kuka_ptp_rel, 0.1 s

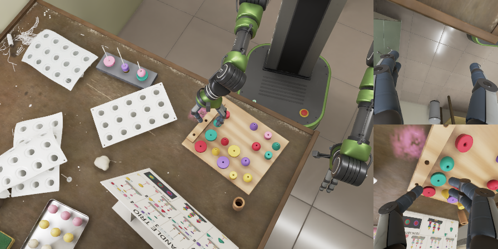R joints 0 4 93 -36 -77 -94, 558 -276 86, 25 8 -97, -20 98 3, 47, tips 0 -33 146, 12 31 147, -12 32 147. L joints -5 46 30 4 -116 6, 627 163 94, 0 0 -100, -100 0 0, 126, tips 0 75 145, 12 -74 147, -12 -74 147. Torso joints 691. Camera 1074 -136 1357, -35 -16 -92, -28 96 -6

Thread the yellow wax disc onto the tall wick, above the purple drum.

R: PTP_REL {A1 -2.14, A2 2.33, A3 -3.18, A4 0.09, A5 -0.05, A6 0.65}
R: GRIP(48.7)
